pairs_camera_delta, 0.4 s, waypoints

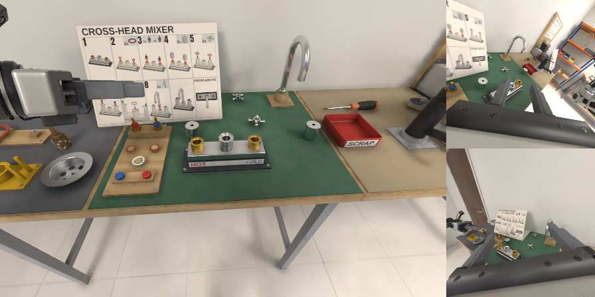R 312 -144 164, -63 -49 61, 77 -52 38, 110. L -147 -95 305, 78 -20 59, 62 31 -72, 42. Base. Head -1 44. Camera 399, 0 -72 -69

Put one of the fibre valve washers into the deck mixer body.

R: position x=+0 y=+0 z=+0 | L: position x=-44 y=+51 z=+133 rotation rx=-3.2 ry=-21.4 rz=+0.7
